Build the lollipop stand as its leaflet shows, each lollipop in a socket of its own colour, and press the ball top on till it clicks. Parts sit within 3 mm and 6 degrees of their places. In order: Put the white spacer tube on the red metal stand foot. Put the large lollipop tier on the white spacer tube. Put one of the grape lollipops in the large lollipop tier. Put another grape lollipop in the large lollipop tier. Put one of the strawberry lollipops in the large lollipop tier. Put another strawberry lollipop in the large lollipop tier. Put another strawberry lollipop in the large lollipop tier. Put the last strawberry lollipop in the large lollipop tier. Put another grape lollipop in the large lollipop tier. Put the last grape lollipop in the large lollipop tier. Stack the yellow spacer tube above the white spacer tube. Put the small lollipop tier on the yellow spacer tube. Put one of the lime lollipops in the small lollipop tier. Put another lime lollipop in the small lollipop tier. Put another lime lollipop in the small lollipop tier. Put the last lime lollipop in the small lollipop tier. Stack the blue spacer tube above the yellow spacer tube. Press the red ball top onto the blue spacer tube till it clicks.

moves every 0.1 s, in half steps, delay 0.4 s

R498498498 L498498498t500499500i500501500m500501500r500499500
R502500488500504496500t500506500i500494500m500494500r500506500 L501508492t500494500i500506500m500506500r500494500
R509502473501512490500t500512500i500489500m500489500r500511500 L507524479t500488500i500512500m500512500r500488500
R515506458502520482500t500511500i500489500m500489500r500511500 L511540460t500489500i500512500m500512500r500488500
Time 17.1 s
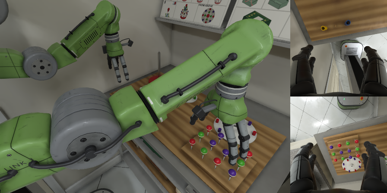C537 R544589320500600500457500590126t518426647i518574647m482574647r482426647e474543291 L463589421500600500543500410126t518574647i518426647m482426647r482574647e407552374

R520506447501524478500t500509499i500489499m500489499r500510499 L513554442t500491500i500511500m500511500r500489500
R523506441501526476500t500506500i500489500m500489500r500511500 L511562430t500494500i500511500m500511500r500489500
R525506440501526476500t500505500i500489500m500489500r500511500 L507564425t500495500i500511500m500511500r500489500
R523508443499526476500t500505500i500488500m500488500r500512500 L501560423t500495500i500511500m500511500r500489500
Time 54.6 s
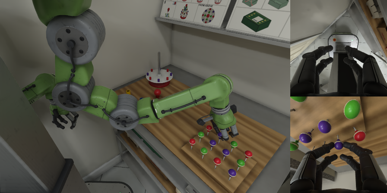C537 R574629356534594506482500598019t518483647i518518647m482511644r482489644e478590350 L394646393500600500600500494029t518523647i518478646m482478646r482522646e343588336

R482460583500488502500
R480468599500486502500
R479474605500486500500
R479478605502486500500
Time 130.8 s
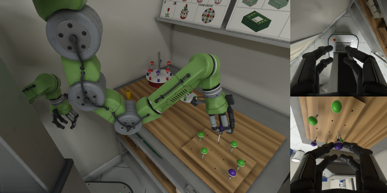C537 R566612354541589479546500589019t518483646i518518647m482511644r482489644e478599354 L394646393500600500600500494029t518523647i518478646m482478646r482523646e343588336

R477492606500468500500
R477492606502470502500
R477492606502470502500
R477492604502468500500
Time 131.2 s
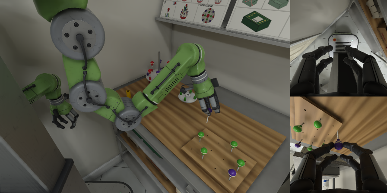C537 R563611375544589487528500596019t518483646i518518647m482511644r482489644e477598357 L394646393500600500600500494029t518523647i518478646m482478646r482522646e343588336

R477494604502468500500
R477494604502470500500
R477492604502470500500
R477490606502470500500
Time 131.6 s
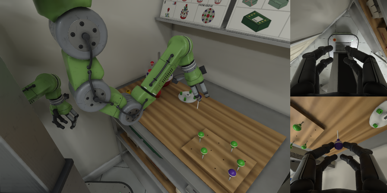C537 R557609401546589498503501600019t518483646i518518647m482511644r482489644e478597365 L394646393500600500600500494029t518523647i518478646m482478646r482523646e343588336

R477492604502468502500
R477492604502468502500
R477492604502470500500t500504499i500493497
R477492604502470500500
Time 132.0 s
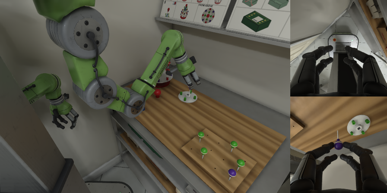C537 R553608421545589507483501599019t518483646i518518647m482511644r482489644e480595371 L394646393500600500600500494029t518523647i518478646m482478646r482522646e343588336

R477490604502468500500
R477492604502468500500
R477494604502470500500
R476494602502470500500
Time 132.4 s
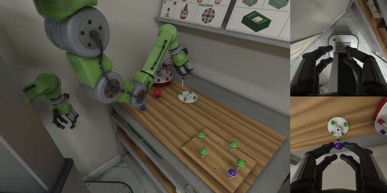C537 R548607444542589517462501592019t518483646i518518646m482511644r482489644e482592381 L394646393500600500600500494029t518523647i518478646m482478646r482523646e343588336

R476498600504470500500
R479504591504472500500
R483512575502476500500
R488520548502484500500
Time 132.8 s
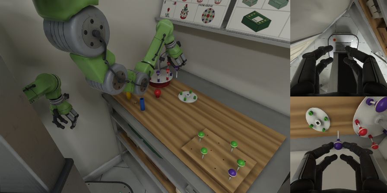C537 R543606467537589525442501582019t518482647i518517646m482511644r482489644e485586393 L394646393500600500600500494029t518523647i518478646m482478646r482522646e343588336

R495524521504492500500
R499516504504496500500
R501506496502498500500
hold
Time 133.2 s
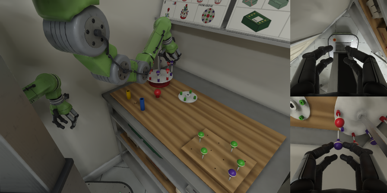C537 R538608489530590532426501567019t518482647i518517646m482511644r482489644e486578404 L394646393500600500600500494029t518523647i518478646m482478646r482523646e343588336

hold
hold
hold
hold
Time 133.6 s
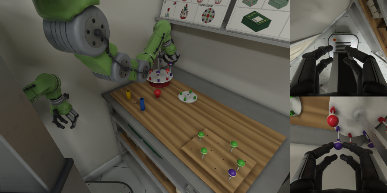C537 R538611490530589534424500565019t518482647i518517646m482511644r482489644e486579403 L394646393500600500600500494029t518523647i518478646m482478646r482523646e343588336

hold
Rt500505498i500495499
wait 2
R500498498
R502500500
R502502502
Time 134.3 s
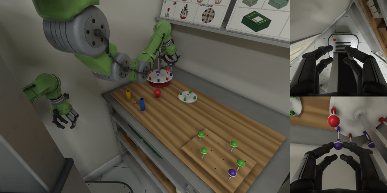C537 R538611490530589535424500565019t518482647i518517646m482511644r482489644e486579403 L394646393500600500600500494029t518523647i518478646m482478646r482523646e343588336

R500504500
R498506498
R496508499498500498500
R496508500498500496500
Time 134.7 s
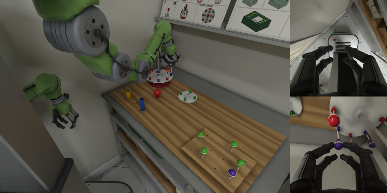C537 R538612490530589535424500565019t518483646i518518646m482511644r482489644e486579403 L394646393500600500600500494029t518523647i518478646m482478646r482522646e343588336

R496508500498500496500
R496510500498500496500
R496510500498500496500
R496512500
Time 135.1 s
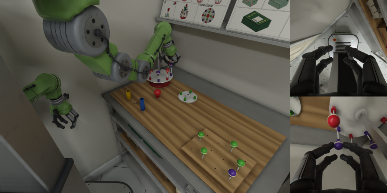C537 R538614491530589534424501565019t518483646i518518646m482511644r482489644e486579404 L394646393500600500600500494029t518523647i518478646m482478646r482522646e343588336

R498510500500500498500
R498502500500500498500i500494498
Rt500502500i500495499m500501501r500499501
hold
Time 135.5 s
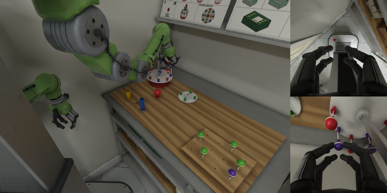C537 R538615491533589532424504565019t518483646i518518646m482511644r482489644e485579404 L394646393500600500600500494029t518523647i518478646m482478646r482523646e343588336

Ri500496499
Rt500504499i500495499m500499500r500501500
hold
hold
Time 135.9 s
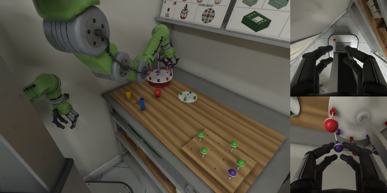C537 R538617492533589532424505565017t518484646i518516646m482511645r482488645e484580404 L394646393500600500600500494029t518523647i518478646m482478646r482523646e343588336

R500486496
R500476496
R500472498
R498474498
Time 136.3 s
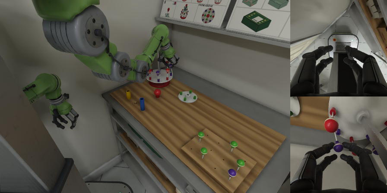C537 R538617491533589532424505565017t518484646i518517646m482511645r482489645e484580404 L394646393500600500600500494029t518523647i518478646m482478646r482522646e343588336

R498484498
R498494498
hold
hold
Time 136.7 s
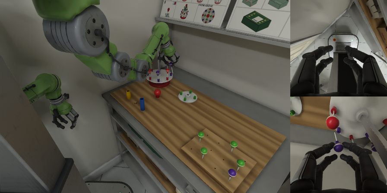C537 R538613491533589532424505565017t518484646i518517647m482511645r482489645e485579404 L394646393500600500600500494029t518523647i518478646m482478646r482523646e343588336

hold
R501502496508500513500
R503506494513500525500
R505508491516500530500
R505506493516500528500
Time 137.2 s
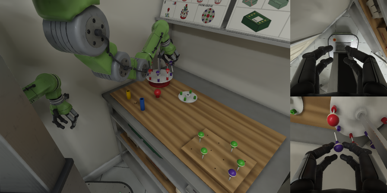C537 R538612491533589532424505565017t518484646i518517647m482511645r482489645e485578405 L394646393500600500600500494029t518523647i518478646m482478646r482523646e343588336

R503502496510500517500
hold
hold
hold
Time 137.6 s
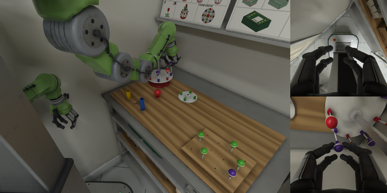C537 R538613491518590540425486565017t518484646i518517647m482511645r482489645e489579402 L394646393500600500600500494029t518523647i518478646m482478646r482522646e343588336

hold
hold
R500500498
R500502500
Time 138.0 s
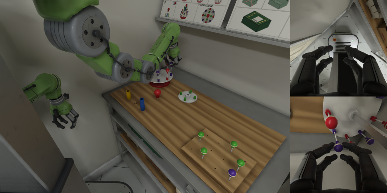C537 R539614491514590542426481565017t518484646i518517647m482511645r482489645e491579401 L394646393500600500600500494029t518523647i518478646m482478646r482522646e343588336

R500502500
R500502500
R500500500
hold
hold
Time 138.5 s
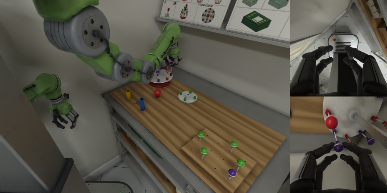C537 R539614491514590542426481565017t518484646i518517647m482511645r482489645e491579401 L394646393500600500600500494029t518523647i518478646m482478646r482523646e343588336

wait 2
R498500498
R498500500
R498502500
R498502500
R500502498
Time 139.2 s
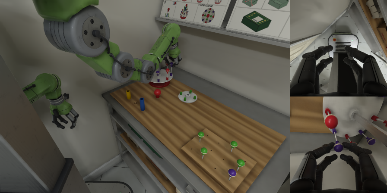C537 R539615491514590542426481565017t518484646i518517647m482511645r482489645e491579401 L394646393500600500600500494029t518523647i518478646m482478646r482523646e343588336

R500502498
hold
hold
hold
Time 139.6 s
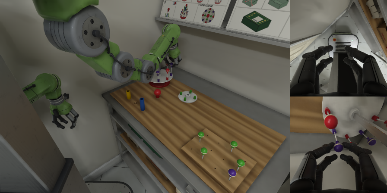C537 R539615492514590542426481565017t518484646i518517647m482511645r482489645e491579402 L394646393500600500600500494029t518523647i518478646m482478646r482523646e343588336

hold
hold
hold
hold
R500498496500500502500
